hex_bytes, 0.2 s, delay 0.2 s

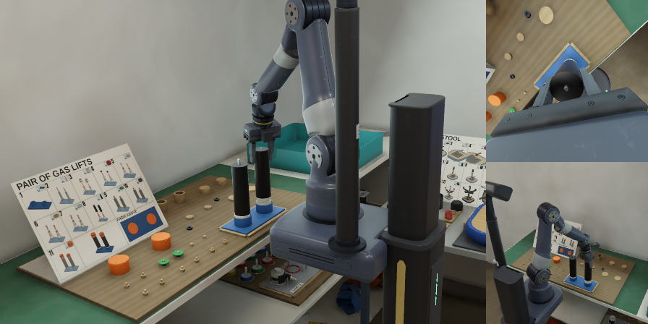R 26 558 1734, -8 98 19, 92 0 40, 50. Base. Camera 1589, -2 31 95, 100 6 0

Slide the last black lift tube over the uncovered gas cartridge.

7E97FC862800800800A36800800800
